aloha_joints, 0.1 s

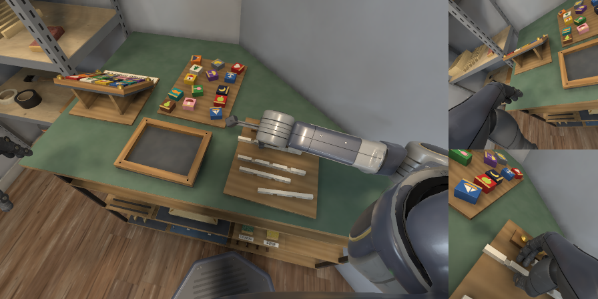R joints 59 61 -101 113 22 -88 85, 458 -226 23, 1 0 -100, 88 -48 0, 18, tips 15 31 124, 24 64 125, 6 64 125, -10 40 66, -21 39 59. L joints 88 63 -55 126 69 -99 20, 372 342 204, 0 0 -100, -100 0 0, 96, tips 15 12 123, 21 -106 124, 4 -106 125, -13 -107 122, -28 -104 102. Torso joints 582. Base. Head -13 57. Camera 99 -15 581, 54 -13 -83, -23 -97 0
[1.536, 1.100, -0.959, 2.194, 1.198, -1.722, 0.343, 1.00, 0.015, 0.012, 0.123, 0.021, -0.106, 0.124, 0.004, -0.106, 0.125, -0.013, -0.107, 0.122, -0.028, -0.104, 0.102, 1.028, 1.063, -1.771, 1.974, 0.382, -1.543, 1.491, 0.19, 0.015, 0.031, 0.124, 0.024, 0.064, 0.125, 0.006, 0.064, 0.125, -0.010, 0.040, 0.066, -0.021, 0.039, 0.059, 0.582, 0.000, 0.000, 0.000, -0.233, 0.988]

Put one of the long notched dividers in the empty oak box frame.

[1.531, 1.104, -0.958, 2.191, 1.198, -1.723, 0.346, 1.00, 0.015, 0.012, 0.123, 0.021, -0.106, 0.124, 0.004, -0.106, 0.125, -0.013, -0.107, 0.122, -0.028, -0.104, 0.102, 1.028, 1.057, -1.782, 1.963, 0.378, -1.534, 1.492, 0.18, 0.015, 0.030, 0.124, 0.024, 0.063, 0.126, 0.006, 0.063, 0.126, -0.010, 0.040, 0.067, -0.021, 0.039, 0.060, 0.581, 0.000, 0.000, 0.000, -0.231, 0.987]
